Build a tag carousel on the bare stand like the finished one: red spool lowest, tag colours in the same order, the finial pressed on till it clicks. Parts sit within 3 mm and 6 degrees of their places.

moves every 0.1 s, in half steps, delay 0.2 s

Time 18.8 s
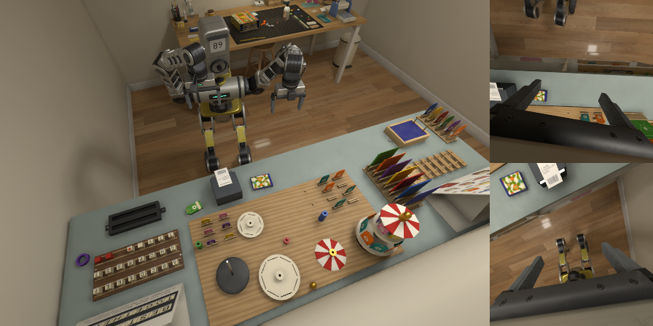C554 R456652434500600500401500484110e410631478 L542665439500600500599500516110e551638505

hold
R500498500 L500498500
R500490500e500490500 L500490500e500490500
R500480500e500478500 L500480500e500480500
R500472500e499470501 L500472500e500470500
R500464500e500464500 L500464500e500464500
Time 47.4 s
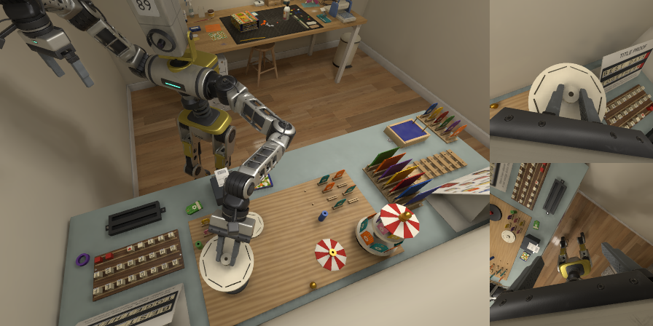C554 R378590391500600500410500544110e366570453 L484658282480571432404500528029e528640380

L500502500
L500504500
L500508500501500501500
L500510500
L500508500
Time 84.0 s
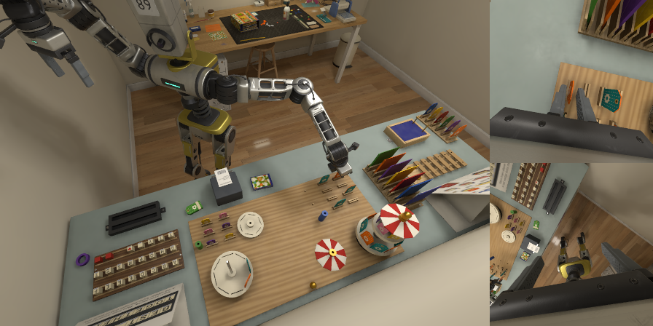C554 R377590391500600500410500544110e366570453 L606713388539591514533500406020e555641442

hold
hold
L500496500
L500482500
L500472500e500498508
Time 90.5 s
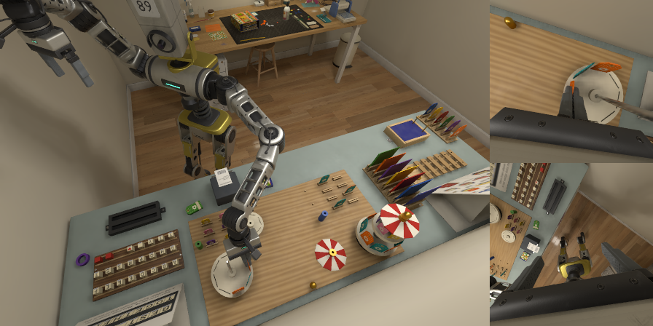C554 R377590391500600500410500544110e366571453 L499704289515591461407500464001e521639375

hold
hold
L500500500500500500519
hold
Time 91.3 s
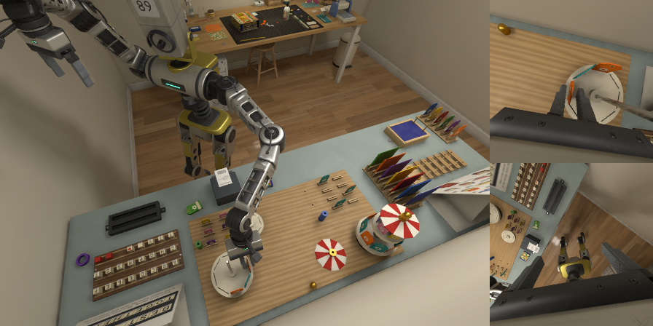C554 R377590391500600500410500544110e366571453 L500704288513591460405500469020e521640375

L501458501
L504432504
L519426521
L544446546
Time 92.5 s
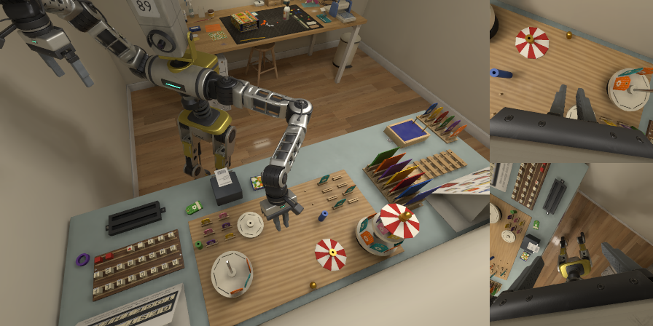C554 R377590391500600500410500544110e366571453 L535687319521591464414499449020e549636407

L604514559500440500500
Re500498500 L603526552500438500500e509506528
L601534548501438499500
L598538545501436499500
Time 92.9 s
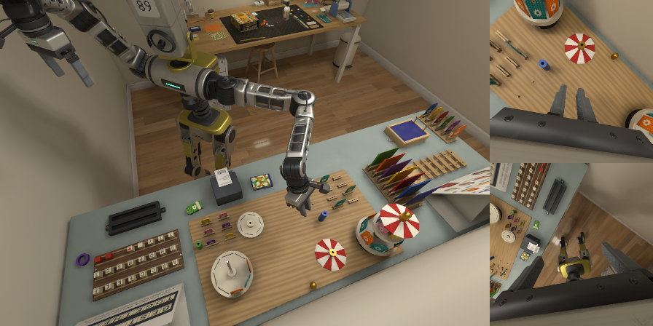C554 R377590391500600500410500544110e366571453 L555689331533591474440499420020e552636415

L597538547500436500500
L597536544500438500500
L598538545501438499500
L595538545501438499500
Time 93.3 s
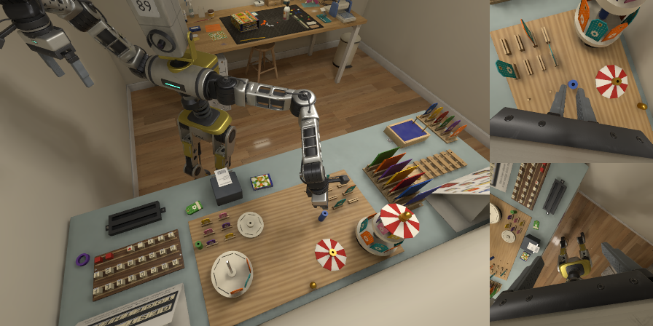C554 R377590391500600500410500544110e366571453 L577697342541591493485500401020e552637417

L580532538500448500500
L556520526500462500500
L533512515499478499500
L514504505499492499500
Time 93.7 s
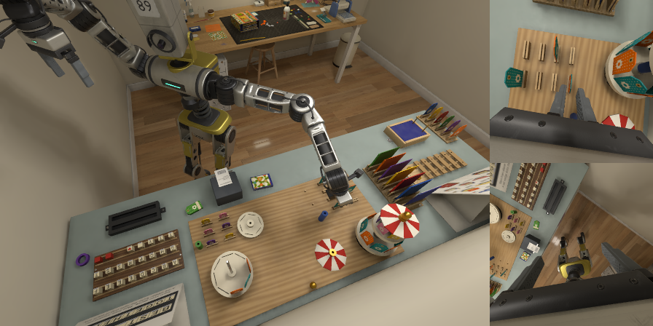C554 R378590391500600500410500544110e366571453 L597705351540591513530501405020e549637409

hold
L499500499
hold
hold
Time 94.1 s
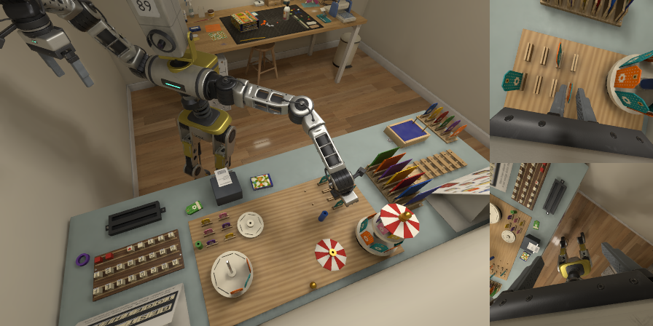C554 R377590391500600500410500544110e366571453 L599706352540591514533500406020e549637408

L499508499
L497516500
L496526499501500499500
L497530497
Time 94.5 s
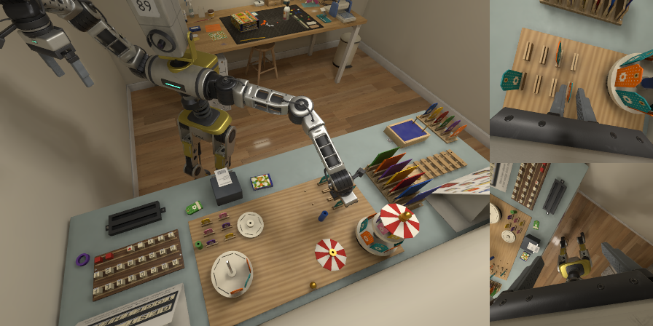C554 R377590391500600500410500544110e366571453 L598707352540591514533500406020e549637408

L497524497
L500514500
L500506500
hold
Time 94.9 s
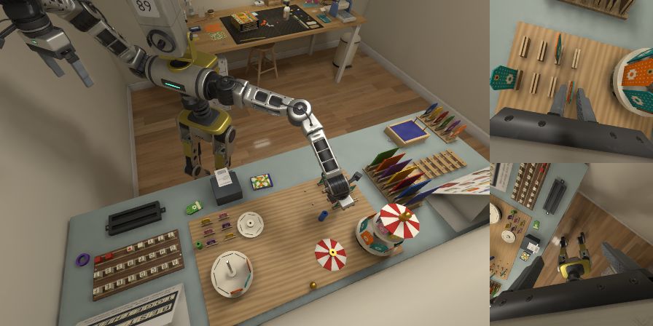C554 R377590391500600500410500544110e366571453 L598712351540590514533500406020e548638405

L499502499
L500500500500500500480
L500500500
hold
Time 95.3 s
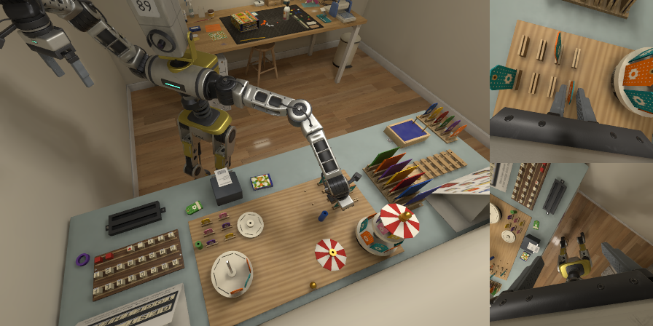C554 R377590391500600500410500544110e366571453 L598713351540590514533500406019e548638405

hold
L500492500
L500476500
L500472500
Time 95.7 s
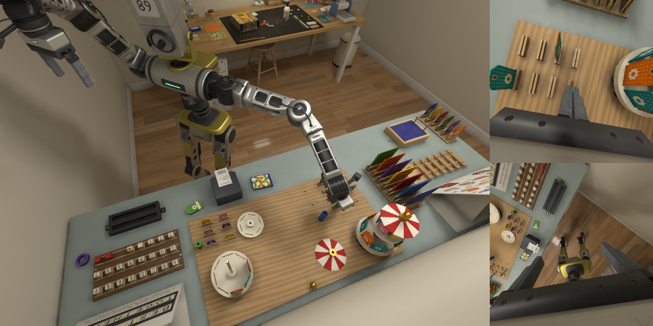C554 R377590391500600500410500544110e366571453 L598713351540590514533500406001e548638405

hold
hold
L500500500
hold
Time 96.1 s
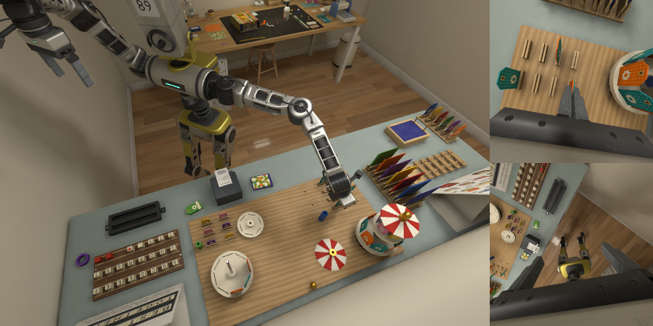C554 R377590391500600500410500544110e366571453 L598709351540590514533500406003e548637407

hold
L497498497501500496508
L497498494504500490500
L497502494
L499504499
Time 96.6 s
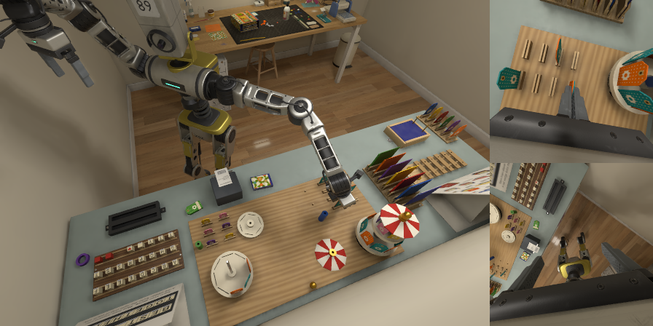C554 R377590391500600500410500544110e366571453 L598708351541590515533500406003e548637407

L500504503
hold
L500502500
L500502500
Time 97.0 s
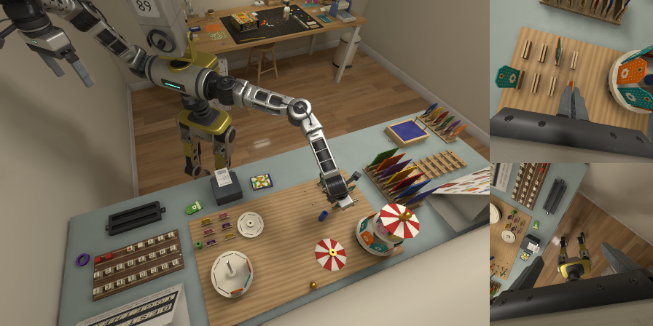C554 R377590391500600500410500544110e366571453 L597709351544588516533500406003e548637406

L500504500
L499504501
L499506501
L500508500
L501512501500500503500
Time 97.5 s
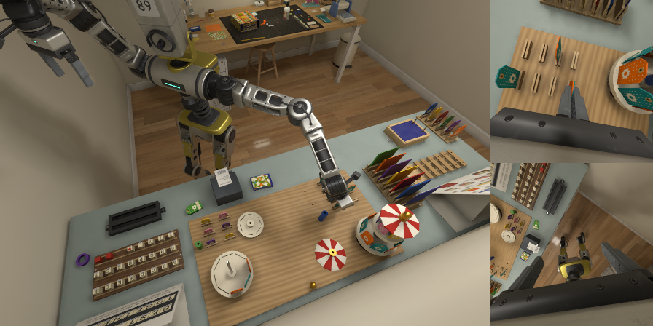C554 R377590391500600500410500544110e366571453 L597709351544588516533500406003e548637406

L503518500500500506508
L503522500499500507500
L503528500499500507500
L503528500500500506500
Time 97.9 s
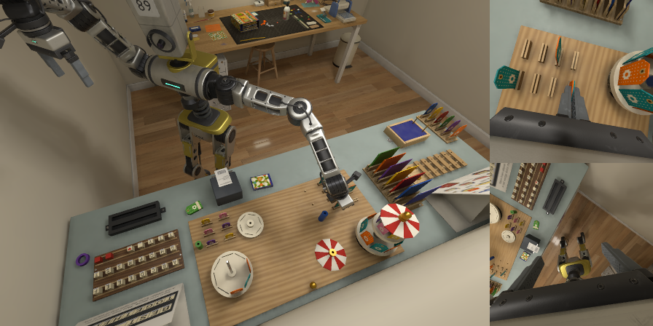C554 R377590391500600500410500544110e366571453 L598710351543589515534500406004e548637405

L503518500
L501512501
L500508500
hold
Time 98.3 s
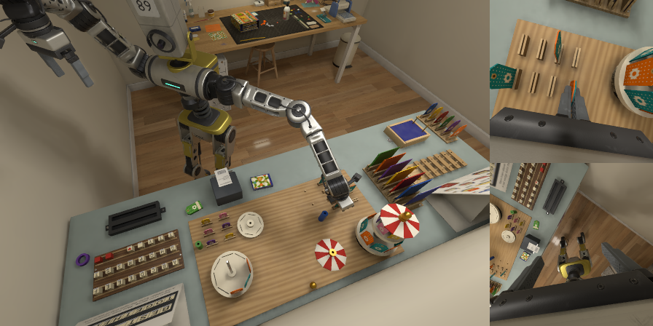C554 R377590391500600500410500544110e366571453 L598714351540590515534501406004e547638404

hold
Re509496503 L500506500500500500510
L500506500500500500506
hold
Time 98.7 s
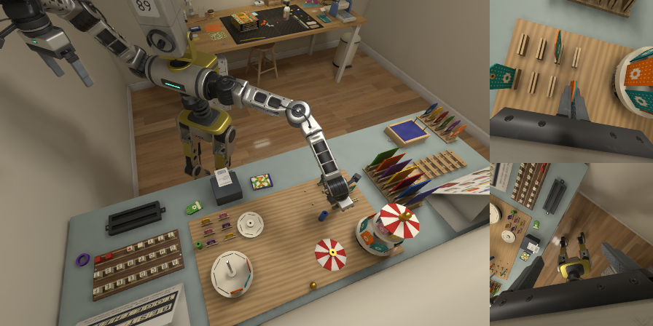C554 R377590391500600500410500544110e367571453 L598714351540590515534500406014e547638404

L500498500
L500492500
L501486499
L501478499
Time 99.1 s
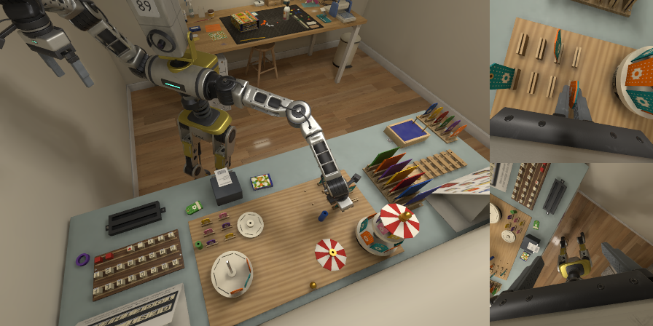C554 R377590391500600500410500544110e367570453 L598714351540590515534500406010e547638404

L501466499
L503466500
L501476501
L500488500
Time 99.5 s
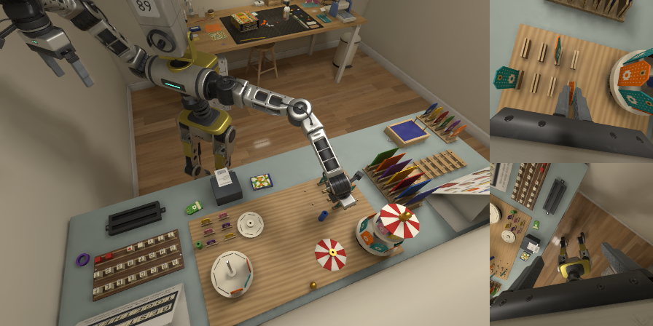C554 R377590391500600500410500544110e367570453 L598708351540590515534500406010e548637405

hold
hold
L500500500500500500490
hold
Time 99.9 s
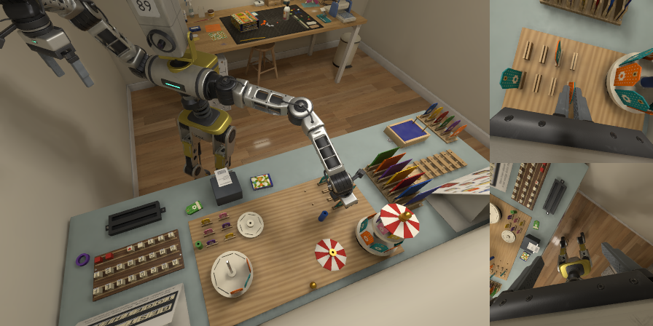C554 R377590391500600500410500544110e367570453 L598706351540590515534500406010e548637406

hold
hold
L500498500
hold
L500496500
